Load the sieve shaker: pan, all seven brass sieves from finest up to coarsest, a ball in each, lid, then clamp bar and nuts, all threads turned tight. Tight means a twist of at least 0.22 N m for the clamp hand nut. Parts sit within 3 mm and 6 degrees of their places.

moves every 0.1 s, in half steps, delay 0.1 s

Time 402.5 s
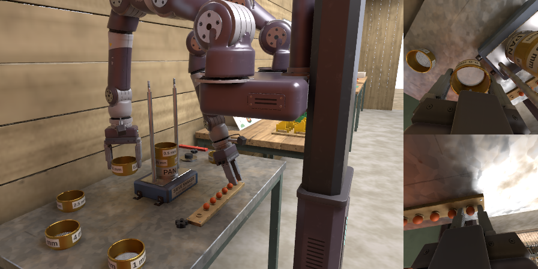C514 R528606496532593481551500586032e499484509 L435581474500600500600500507081e453458460

hold
R502494500
R502464500
R502432498
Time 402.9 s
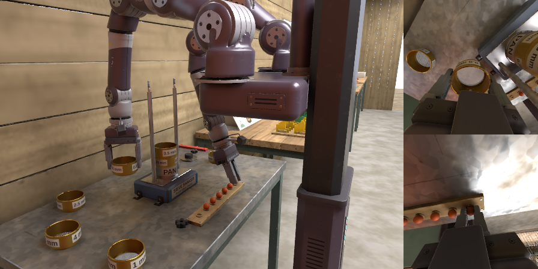C514 R528605496532593481551500586018e499484509 L435581474500600500600500507081e453458460

R498408496500500502500
R487400495502500502500
R459410490505500508500
R428426485507500513500
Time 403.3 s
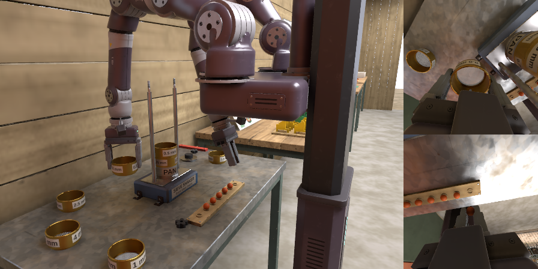C514 R526586495530594482551500586018e501466508 L435581474500600500600500507081e453458460

R408442481510500517500
R397450480512500519500
R393454479512500521500
R393456479512500521500
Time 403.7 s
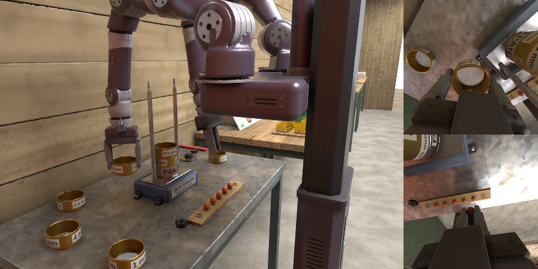C514 R506574491518598490551500586018e499450499 L435581474500600500600500507081e453458460

R406462483510502517500
R420468488510500515500
R425470492507500513500
R418476504507500511500
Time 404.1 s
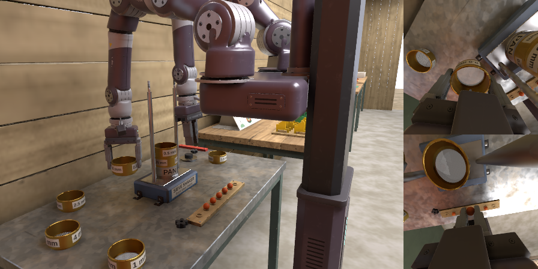C514 R487566488506600497551500586018e493440491 L435581474500600500600500507081e453458460

R409480519507500509500
R417488531505500508500
R435494533
R462498524
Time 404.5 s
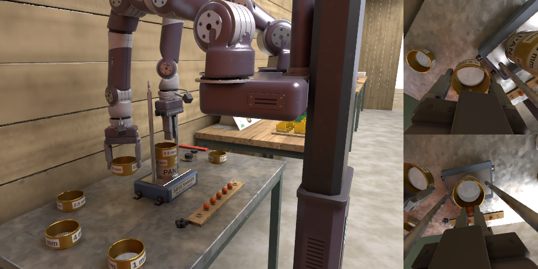C514 R470562492500600500551500586018e492439492 L435581474500600500600500507081e453458460

hold
R500500500
hold
hold
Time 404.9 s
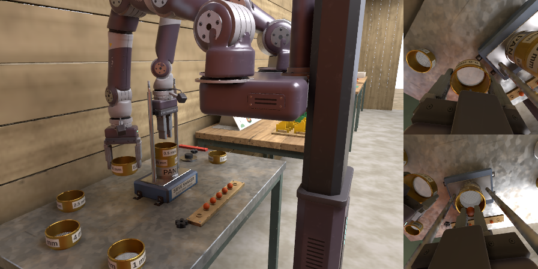C514 R466562494500600500551500586018e491440495 L435581474500600500600500507081e453458460

hold
R504528502
R504556502
R502564502
R502552500
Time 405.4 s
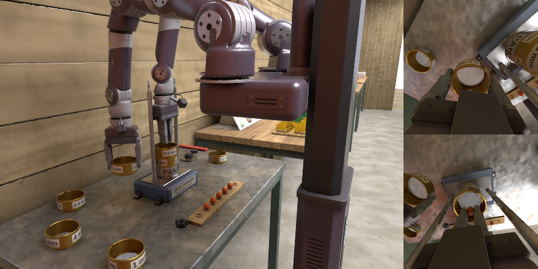C514 R467568494500600500551500586018e488445495 L435581474500600500600500507081e453458460

R504532500
R502514500500500502510
R502504500
hold
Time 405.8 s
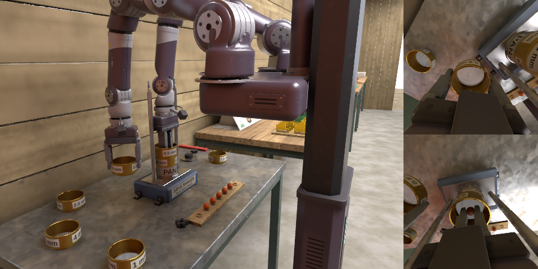C514 R467576495500600500551500586028e485452495 L435581474500600500600500507081e453458460

hold
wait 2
R502492498
R502464498
R510438495 L506496497
